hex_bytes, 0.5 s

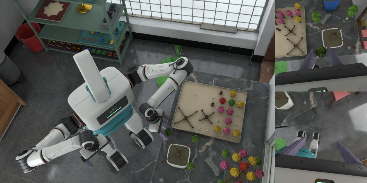R -372 1342 425, 0 100 0, -77 0 -64, 128. L -30 1469 583, 37 92 -14, -26 -4 -96, 51. Base. Camera 1671, -12 85 51, 99 14 0

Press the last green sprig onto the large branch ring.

800800800800800800000AFA5FC65A81C8147F49A1800800800
